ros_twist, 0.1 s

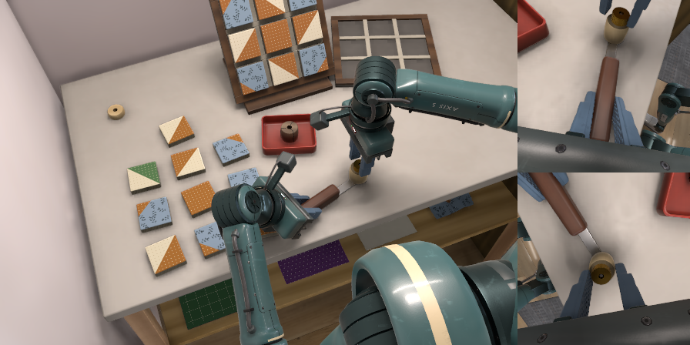R 460 109 53, 0 0 -100, 99 15 0, 32. L 404 221 19, 30 -63 -71, -90 -43 0, 23. Base. Camera -79 356 837, 58 -6 -81, -18 -98 -6

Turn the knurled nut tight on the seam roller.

right_twist: {linear: {x: -0.004, y: 0.005, z: 0.002}, angular: {x: 0.00, y: 0.00, z: 0.28}}
right_gripper: {position: 0.038}
left_twist: {linear: {x: 0.000, y: 0.000, z: 0.000}, angular: {x: 0.00, y: 0.00, z: 0.00}}
left_gripper: {position: 0.000}
cmd_vel: {linear: {x: 0.000, y: 0.000}, angular: {z: 0.00}}
